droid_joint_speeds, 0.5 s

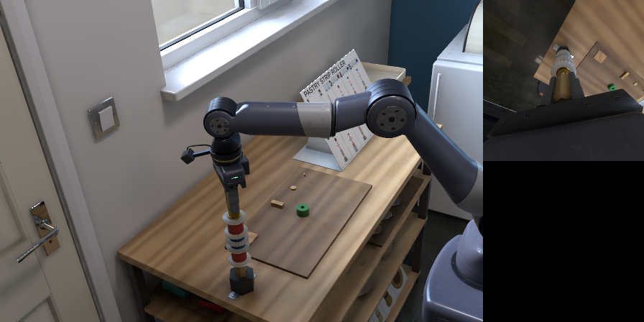R joints -28 49 37 0 94 -22, 583 281 267, 0 0 -100, 77 -63 0, 24. Torso joints 482. Base. Camera -26 1044 984, 51 -68 -53, -83 -55 -9

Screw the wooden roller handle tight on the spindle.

[0.00, 0.00, 0.00, -0.01, -0.01, 2.05, 1.00, 0.000, 0.000, 0.000, 0.000]
